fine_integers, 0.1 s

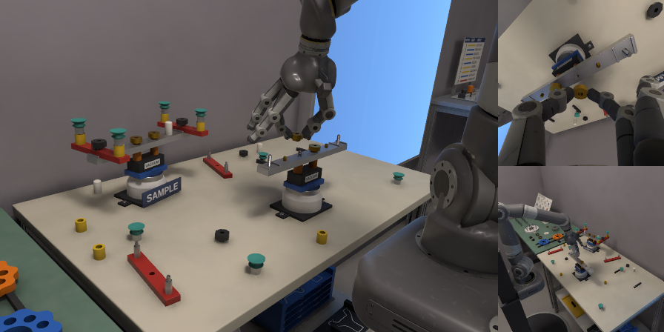R 455 -76 197, 21 -14 -97, 58 82 1, 20, tips 0 -24 175, 30 104 173, 0 20 178, -30 95 176. Base. Camera -74 634 428, 64 -68 -34, -71 -70 6
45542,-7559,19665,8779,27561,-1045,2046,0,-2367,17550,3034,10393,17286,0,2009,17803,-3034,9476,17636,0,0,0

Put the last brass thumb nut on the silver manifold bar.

44705,-8043,18555,9636,27371,-1220,557,0,-1198,17171,3034,10831,16982,0,309,17103,-3034,9516,17588,10,0,0
